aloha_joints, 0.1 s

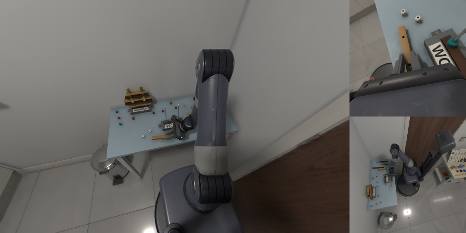R joints 13 51 115 72 48 19, 394 83 19, 11 70 -71, 99 -16 0, 19. Torso joints 462. Base. Head -14 53. Camera 14 135 719, 59 -15 -79, -25 -97 0
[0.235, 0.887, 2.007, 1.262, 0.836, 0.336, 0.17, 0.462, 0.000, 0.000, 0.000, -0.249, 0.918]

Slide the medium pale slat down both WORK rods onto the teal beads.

[0.261, 0.785, 2.018, 1.159, 0.877, 0.443, 0.00, 0.462, 0.000, 0.000, 0.000, -0.248, 0.918]
